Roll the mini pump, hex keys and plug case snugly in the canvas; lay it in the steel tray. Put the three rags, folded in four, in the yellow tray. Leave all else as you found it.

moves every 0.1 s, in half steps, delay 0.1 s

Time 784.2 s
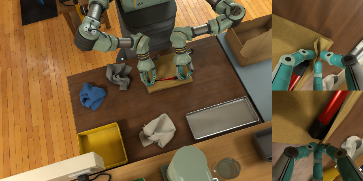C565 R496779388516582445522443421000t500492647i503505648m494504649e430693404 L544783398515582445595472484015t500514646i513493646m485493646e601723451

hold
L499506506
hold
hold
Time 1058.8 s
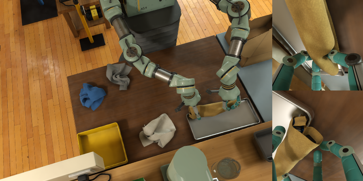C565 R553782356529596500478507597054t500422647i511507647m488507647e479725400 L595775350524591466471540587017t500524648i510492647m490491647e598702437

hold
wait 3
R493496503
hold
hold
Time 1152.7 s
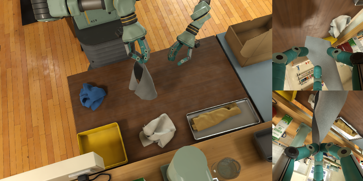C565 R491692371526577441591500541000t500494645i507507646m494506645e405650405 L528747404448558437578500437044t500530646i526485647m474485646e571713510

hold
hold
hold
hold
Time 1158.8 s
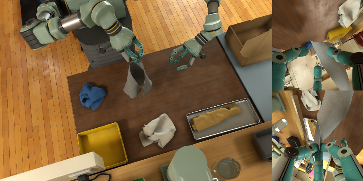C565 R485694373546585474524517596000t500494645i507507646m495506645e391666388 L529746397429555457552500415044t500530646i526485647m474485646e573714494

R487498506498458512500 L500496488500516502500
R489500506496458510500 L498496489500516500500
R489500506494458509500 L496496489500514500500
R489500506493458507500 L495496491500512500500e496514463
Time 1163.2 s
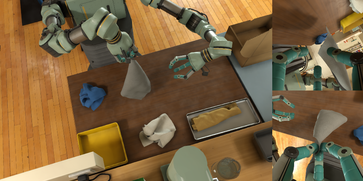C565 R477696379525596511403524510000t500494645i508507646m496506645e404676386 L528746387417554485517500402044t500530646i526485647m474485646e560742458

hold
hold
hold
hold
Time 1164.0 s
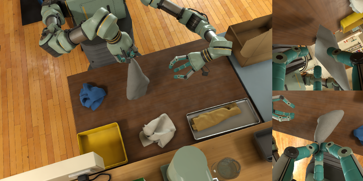C565 R477696379525596511403524510000t500494645i508507646m496506645e404676386 L528746387417554485517500402044t500530646i526485647m474485646e560742458

hold
hold
hold
hold
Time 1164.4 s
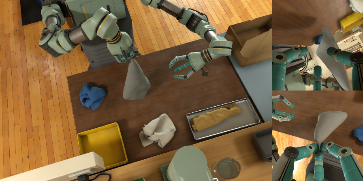C565 R477696379525596511403524510000t500494645i508507646m496506645e404676386 L528746387417554485517500402044t500530646i526485647m474485646e560742458

hold
hold
hold
hold
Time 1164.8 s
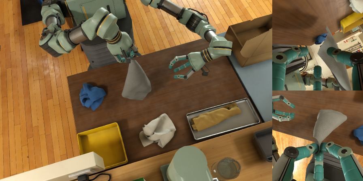C565 R477696379525596511403524510000t500494645i508507646m496506645e404676386 L528746387417554485517500402044t500530646i526485647m474485646e560742458

hold
hold
hold
hold
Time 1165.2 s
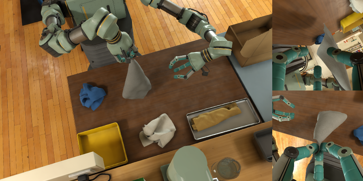C565 R477696379525596511403524510000t500494645i508507646m496506645e404676386 L528746387417554485517500402044t500530646i526485647m474485646e560742458

hold
hold
hold
hold
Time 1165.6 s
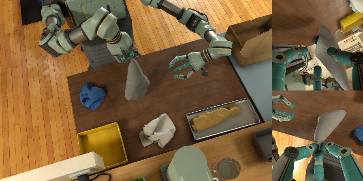C565 R477696379525596511403524510000t500494645i508507646m496506645e404676386 L528746387417554485517500402044t500530646i526485647m474485646e560742458

hold
hold
hold
hold
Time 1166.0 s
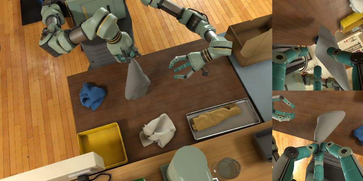C565 R477696379525596511403524510000t500494645i508507646m496506645e404676386 L528746387417554485517500402044t500530646i526485647m474485646e560742458

hold
hold
hold
hold
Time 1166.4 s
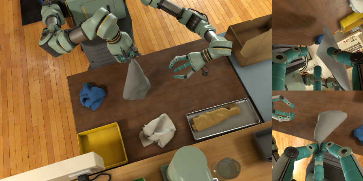C565 R477696379525596511403524510000t500494645i508507646m496506645e404676386 L528746387417554485517500402044t500530646i526485647m474485646e560742458

hold
hold
hold
hold
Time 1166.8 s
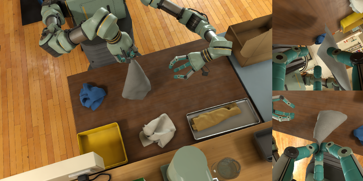C565 R477696379525596511403524510000t500494645i508507646m496506645e404676386 L528746387417554485517500402044t500530646i526485647m474485646e560742458

hold
hold
hold
hold
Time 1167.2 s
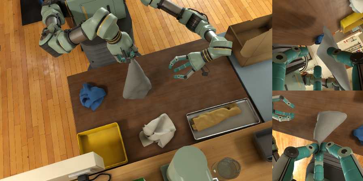C565 R477696379525596511403524510000t500494645i508507646m496506645e404676386 L528746387417554485517500402044t500530646i526485647m474485646e560742458

hold
hold
hold
hold
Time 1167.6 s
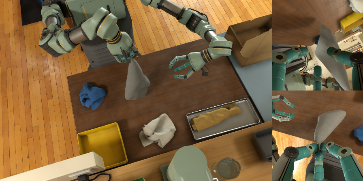C565 R477696379525596511403524510000t500494645i508507646m496506645e404676386 L528746387417554485517500402044t500530646i526485647m474485646e560742458

hold
hold
hold
hold
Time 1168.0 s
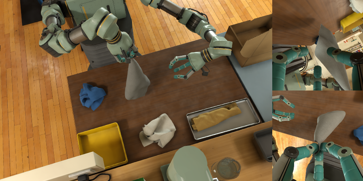C565 R477696379525596511403524510000t500494645i508507646m496506645e404676386 L528746387417554485517500402044t500530646i526485647m474485646e560742458

hold
hold
hold
hold
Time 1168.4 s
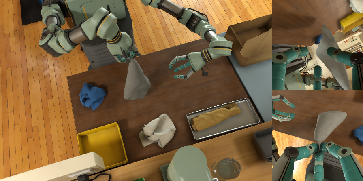C565 R477696379525596511403524510000t500494645i508507646m496506645e404676386 L528746387417554485517500402044t500530646i526485647m474485646e560742458

hold
hold
hold
hold
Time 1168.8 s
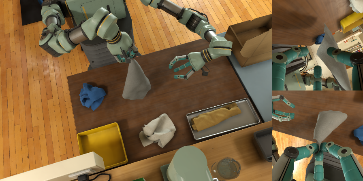C565 R477696379525596511403524510000t500494645i508507646m496506645e404676386 L528746387417554485517500402044t500530646i526485647m474485646e560742458

hold
hold
hold
hold
hold
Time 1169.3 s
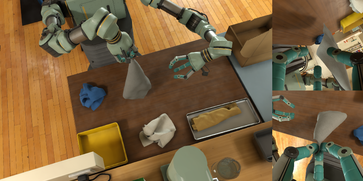C565 R477696379525596511403524510000t500494645i508507646m496506645e404676386 L528746387417554485517500402044t500530646i526485647m474485646e560742458

hold
hold
hold
hold
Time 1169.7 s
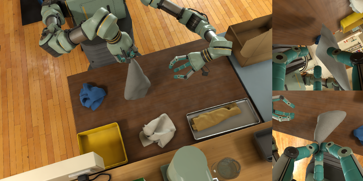C565 R477696379525596511403524510000t500494645i508507646m496506645e404676386 L528746387417554485517500402044t500530646i526485647m474485646e560742458

hold
hold
hold
R498498502500512500500 L494496509500496500500
R500498500500522500500 L493494515500490500500
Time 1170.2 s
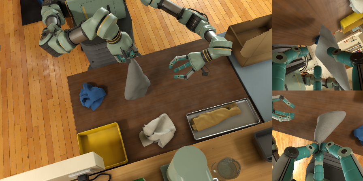C565 R477696379525596511403524510000t500494645i508507646m496506645e404676386 L528746387417554485517500402044t500530646i526485647m474485646e560742458

R502496500500532500500 L492496521500484500500
R502496500500536500500 L492496523500482500500
R502496500500538500500 L492496523498482500500
R502498498500538500500 L494494523498482500500
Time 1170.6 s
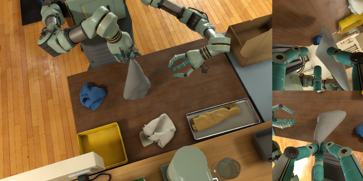C565 R478696378526596508406524523000t500494645i508507646m495506645e403676386 L527745389418554480524500403044t500530646i526485647m474485646e561744463

R503498496500538500500 L492496521500482500500
R502496498500538498500 L492496521500480500500
R502496498500538498500 L492496523500480500500
R502496498498538500500 L492496523500482500500
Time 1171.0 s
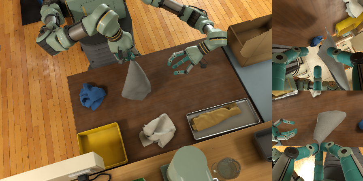C565 R479696378527596502412523542000t500494645i508507646m495506645e402674387 L526745392421554472533500406044t500530646i526485647m474485646e562747470

R504496499500538500500 L492496523500482500500
R504496499500540500500 L492496523500482500500
R504496499500538500500 L492496523500482500500
R502498498498538500500 L492496523500482498500
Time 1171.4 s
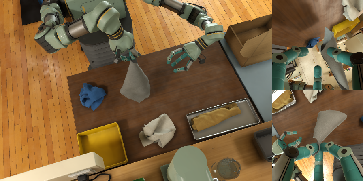C565 R480695377527596497423524559000t500494645i508507646m495506645e402672388 L526745395424554464543500410044t500530646i526485647m474485646e563749476

R502498498500538500500 L492496523500482498500
R502496498500538500500 L492496521500482498500
R504496499500538498500 L492496521500480500500
R504496499500538500500 L492496523500480500500
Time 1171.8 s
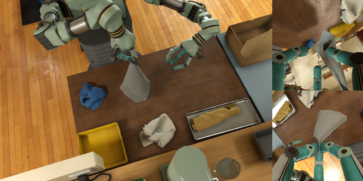C565 R481695376525596491436524573000t500494645i508507646m495506645e402669389 L525745398428554457551500414044t500530646i526485647m474485646e564750483

R504498499500538500500 L488498522500480500500
R502496498500538500500 L486498522498480500500
R502498498498538500500 L484500522498480500500
R503498496498538500500 L482500521498480502500
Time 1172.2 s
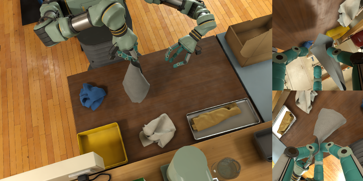C565 R482695375523596486452523585000t500494645i507507646m495506645e403666391 L524745401433554449560500420044t500530646i526485647m474485646e564751490

R504496499498538500500 L482500521500480502500
R505498497500538500500 L482500521500480502500
R504496499500538498500 L482498521500480502500
R504498499500538498500 L482498521498480500500
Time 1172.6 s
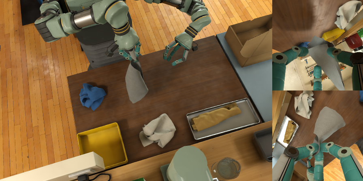C565 R482695375520596481471524592000t500494645i507507646m495506645e405663394 L522745404439554442569500427044t500530646i526485647m474485646e563753496

R502498498500538500500 L480498521498480500500
R503496496500538500500 L480500521498480500500
R503496496500538500500 L480500521498480502500
R505498497500538500500 L482500521498480502500
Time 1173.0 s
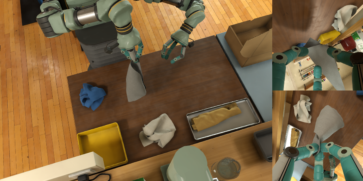C565 R483695374516596478490524597000t500494645i507507646m495506645e407661397 L520746407445553435576499435044t500530646i526485647m474485646e562755501

R505498497500538500500 L482500521500480502500
R504498499500538500500 L482500521500480500500
R504498499500536500500 L480500521500482500500
R503496496498538500500 L481498519498482500500
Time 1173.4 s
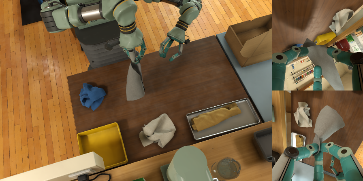C565 R484695373511596475510524597000t500494645i507507646m495506645e411659400 L518746410452552429583500444044t500530646i526485647m474485646e561757505

R502496498498536500500 L483500519498482502500
R503496496498536500500 L485498516498482502500
R502498498500526500500 L490498512
hold
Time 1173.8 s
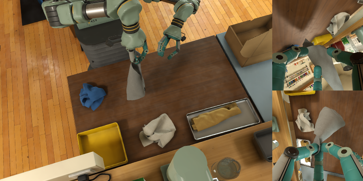C565 R485695372506596473528524593000t500494645i507508646m495506645e415657404 L516746412459551425588500452044t500530646i526485647m474485646e559758508

hold
hold
hold
hold
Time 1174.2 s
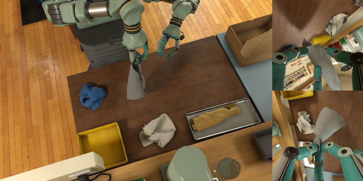C565 R486695372504596473534524591000t500494645i507508646m495506645e417657405 L515746413461551423589500455044t500530646i526485647m474485646e559759509

hold
R495498503
R495498505
hold
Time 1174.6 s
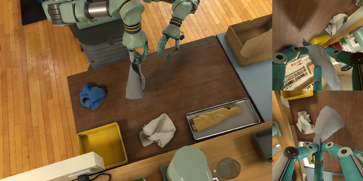C565 R486695372504596473534524591000t500494645i507508646m495506645e417657405 L515746413461551423589500455044t500530646i526485647m474485646e559759509

hold
hold
hold
hold
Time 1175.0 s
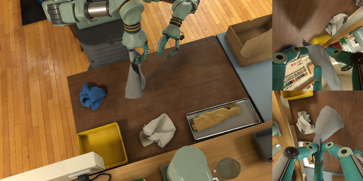C565 R485695372504596473534524591000t500494645i507508646m495506645e417657405 L515746413461551423589500455044t500530646i526485647m474485646e559759509

hold
hold
hold
hold
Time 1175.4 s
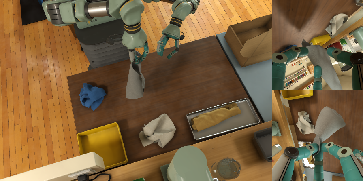C565 R485695372504596473534524591000t500494645i507508646m495506645e417657405 L515746413461551423589500455044t500530646i526485647m474485646e559759509

hold
hold
hold
hold
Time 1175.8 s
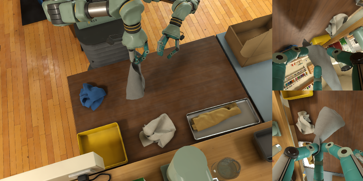C565 R485695372504596473534524591000t500494645i507508646m495506645e417657405 L515746413461551423589500455044t500530646i526485647m474485646e559759509

hold
hold
hold
hold
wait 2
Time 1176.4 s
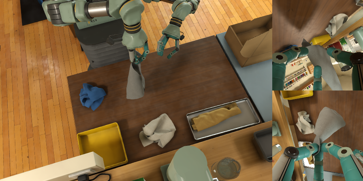C565 R485695372504596473534524591000t500494645i507508646m495506645e417657405 L515746413461551423589500455044t500530646i526485647m474485646e559759509

hold
hold
hold
hold
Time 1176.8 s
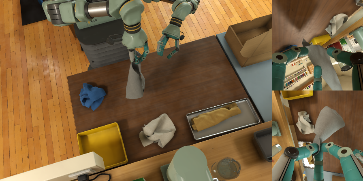C565 R485695372504596473534524591000t500494645i507508646m495506645e417657405 L515746413461551423589500455044t500530646i526485647m474485646e559759509

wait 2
Le509482510
Le520456524
Le529432535
Le530418539
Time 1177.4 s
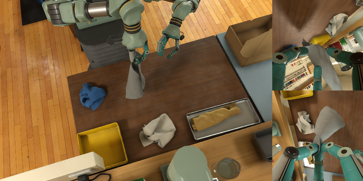C565 R485695372504596473534524591000t500494645i507508646m495506645e417657405 L515746413461551423589500455044t500530646i526485647m474485646e560756510

Le528412537
Le525410533
Le523412530
Le519414521
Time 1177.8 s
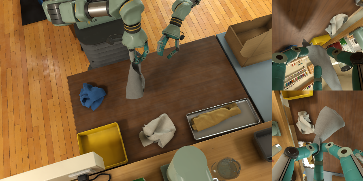C565 R485695372504596473534524591000t500494645i507508646m495506645e417657405 L515746413461551423589500455044t500530646i526485647m474485646e565743516

Le515420517
Le512426510
Le509436506
L496498501e508444503
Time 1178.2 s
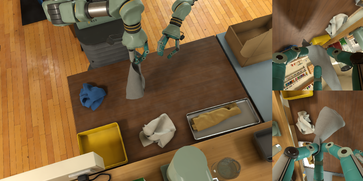C565 R485695372504596473534524591000t500494645i507508646m495506645e417657405 L515746413461551423589500455044t500530646i526485647m474485646e568731520

Le506452501
Le506458503
hold
Le503470496
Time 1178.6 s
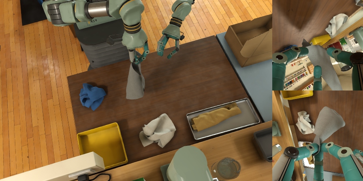C565 R485695372504596473534524591000t500494645i507508646m495506645e417657405 L515746413461551423589500455044t500530646i526485647m474485646e569723521

hold
Le504472499
hold
hold
